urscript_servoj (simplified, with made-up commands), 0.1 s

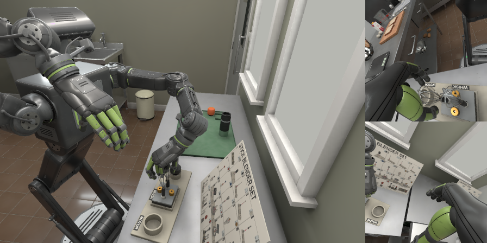R joints 3 137 28 116 120 -62 44, 392 -245 443, 0 0 -100, 100 0 0, 96, tips 15 -12 123, 21 106 124, 4 106 125, -13 107 122, -28 104 102. L joints 92 9 -96 68 130 -80 -84, 441 -51 172, 0 0 -100, 74 67 0, 52, tips 15 -13 124, 24 -80 125, 7 -80 125, -10 -40 65, -21 -39 58. Torso joints 445. Base. Camera 709 -552 721, -32 80 -51, 92 39 3
right: servoj([0.0459, 2.3885, 0.4945, 2.0308, 2.0913, -1.0781, 0.7706])
right: rq_move(0)
right: set_thumb([0.015, -0.012, 0.123])
right: set_index([0.021, 0.106, 0.124])
right: set_middle([0.004, 0.106, 0.125])
right: set_ring([-0.013, 0.107, 0.122])
right: set_little([-0.028, 0.104, 0.102])
left: servoj([1.5984, 0.1580, -1.6709, 1.1835, 2.2743, -1.3895, -1.4679])
left: rq_move(117)
left: set_thumb([0.015, -0.013, 0.124])
left: set_index([0.024, -0.080, 0.125])
left: set_middle([0.007, -0.080, 0.125])
left: set_ring([-0.010, -0.040, 0.065])
left: set_little([-0.021, -0.039, 0.058])
set_torso([0.445])
set_base([0.000, 0.000, 0.0000])

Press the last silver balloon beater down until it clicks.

right: servoj([0.0459, 2.3873, 0.4921, 2.0354, 2.0878, -1.0747, 0.7736])
left: servoj([1.6234, 0.1559, -1.6767, 1.1829, 2.2971, -1.3957, -1.4637])
left: rq_move(116)
left: set_middle([0.006, -0.081, 0.125])
left: set_ring([-0.010, -0.040, 0.066])
left: set_little([-0.021, -0.039, 0.059])
set_torso([0.447])
